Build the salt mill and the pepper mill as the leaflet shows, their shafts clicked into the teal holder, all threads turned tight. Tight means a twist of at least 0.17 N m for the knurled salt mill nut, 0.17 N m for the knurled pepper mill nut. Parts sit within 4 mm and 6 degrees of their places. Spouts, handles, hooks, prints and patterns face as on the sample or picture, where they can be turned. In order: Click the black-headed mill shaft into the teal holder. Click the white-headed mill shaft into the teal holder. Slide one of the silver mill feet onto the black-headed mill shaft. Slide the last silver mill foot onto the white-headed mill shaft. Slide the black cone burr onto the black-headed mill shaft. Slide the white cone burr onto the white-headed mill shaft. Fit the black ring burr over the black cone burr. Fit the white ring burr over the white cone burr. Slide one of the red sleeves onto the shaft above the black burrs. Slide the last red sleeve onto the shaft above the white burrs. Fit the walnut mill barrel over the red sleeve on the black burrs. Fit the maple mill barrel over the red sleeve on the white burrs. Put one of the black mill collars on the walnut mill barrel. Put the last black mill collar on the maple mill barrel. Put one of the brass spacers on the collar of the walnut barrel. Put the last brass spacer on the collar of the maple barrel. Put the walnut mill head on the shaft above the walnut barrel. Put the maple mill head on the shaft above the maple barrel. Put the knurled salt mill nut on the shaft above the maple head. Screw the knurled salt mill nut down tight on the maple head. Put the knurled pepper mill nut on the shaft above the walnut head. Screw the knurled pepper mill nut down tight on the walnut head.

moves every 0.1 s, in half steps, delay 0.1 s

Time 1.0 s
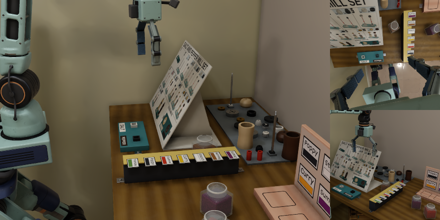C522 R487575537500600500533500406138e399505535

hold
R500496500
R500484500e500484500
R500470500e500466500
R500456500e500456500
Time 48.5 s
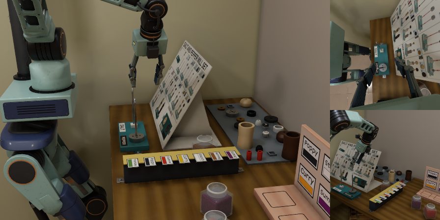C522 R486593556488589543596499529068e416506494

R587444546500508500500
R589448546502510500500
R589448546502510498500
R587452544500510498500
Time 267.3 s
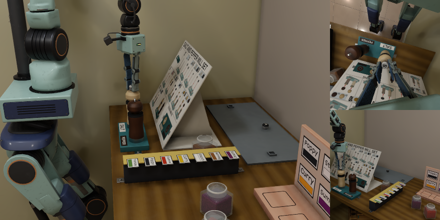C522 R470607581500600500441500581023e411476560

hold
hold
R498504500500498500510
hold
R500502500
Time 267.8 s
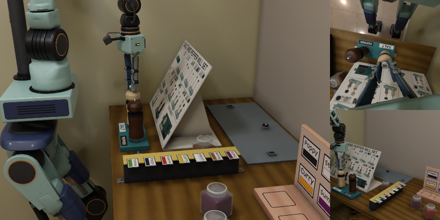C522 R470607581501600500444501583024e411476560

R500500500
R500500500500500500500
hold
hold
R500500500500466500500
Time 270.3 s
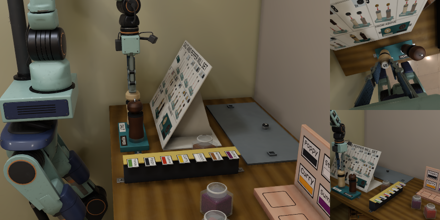C522 R470608581501600500516499401027e412476556

hold
hold
hold
hold
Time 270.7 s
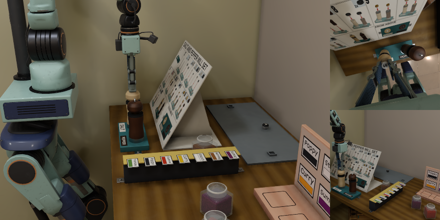C522 R470607581501600500516499401023e412476556

R500500500500506500500
R500500500500534500500
R500500500500568500500
R500500500500592498500
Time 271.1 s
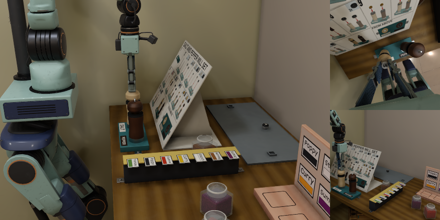C522 R470607581500600500499500400023e412476556

R500500500500604498500
R502500500500612498500
R500502500498612498500
R500502500498614500500
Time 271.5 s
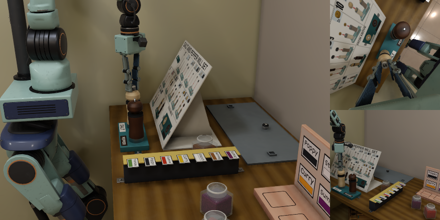C522 R470607581501600500429501429023e412476557

R500502500500614500500
R500502500500612500500
R500502498500612500500e498500514
R500502500498614498500
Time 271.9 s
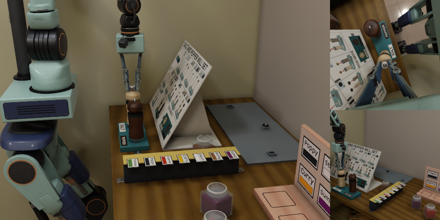C522 R470607581501600500400501505022e411476559

R500502500498612498500
R500502500500600500500
R500502498500584500500
R500502500500550500500
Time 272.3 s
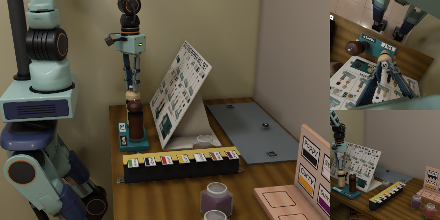C522 R470607581501600500432501573022e411476560

R498500500500518500500
hold
hold
R500500500500500500510
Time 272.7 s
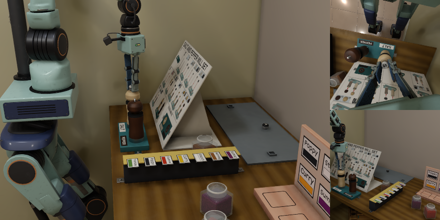C522 R470607581501600500443501582022e411476560

hold
hold
hold
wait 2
R500500500500466500500
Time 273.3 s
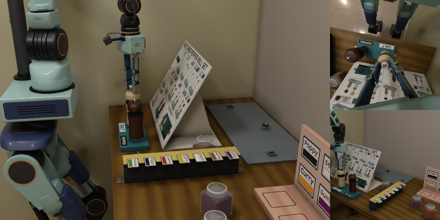C522 R470607581501600499443501582033e411476560

R500500500500430502500
R500500500500406502500e499500504
R500500500500394502500
R498500498500390502500
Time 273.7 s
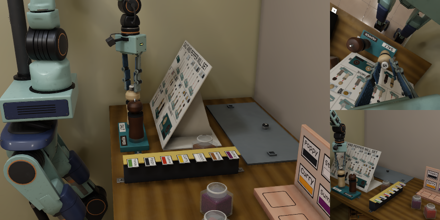C522 R470607582501600500414501551033e411476560

R498500500500386502500
R500500500500388502500
R500500500500388502500
R500500500500388502500e500500498
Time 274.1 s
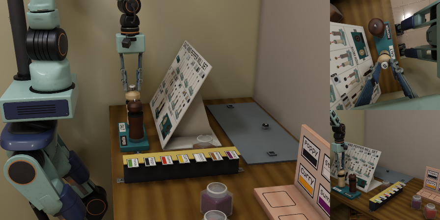C522 R470607581500600499404500471033e411476559

R500500500500390502500
R500500500500388502500
R500500500500390502500e501500494
R500500500500398502500
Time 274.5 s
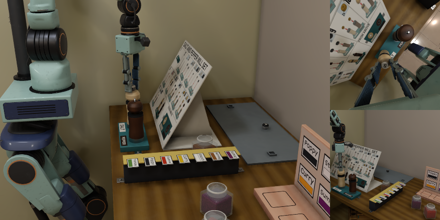C522 R470607581500600499457500410033e412476558

R500500500500418500500
R500500500500452500500
hold
hold
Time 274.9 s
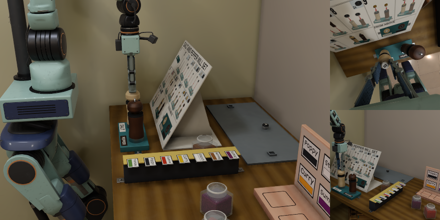C522 R470608581501600500515499401033e412476555

hold
R500500500500500500467
hold
hold
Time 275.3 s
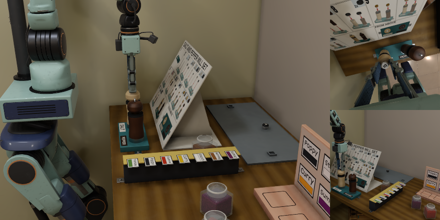C522 R470608581501600499516499401032e412476556

hold
hold
hold
R500500500500506500500
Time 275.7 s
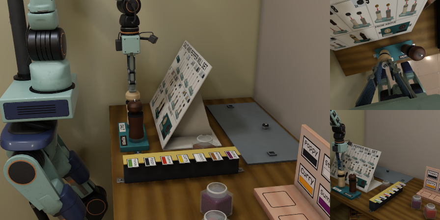C522 R470608581501600499516499401023e412476556

R500500500500534500500
R502500500500568500500
R502500500500594498500e496498517
R500500500500606498500
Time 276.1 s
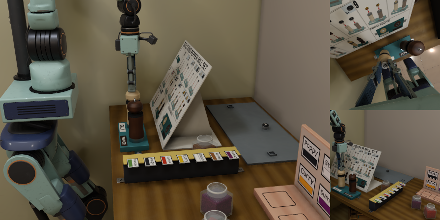C522 R470608581500600500482500402023e412476558

R500500500498610498500
R500500500498612498500
R502500498500614498500
R502500498500616498500
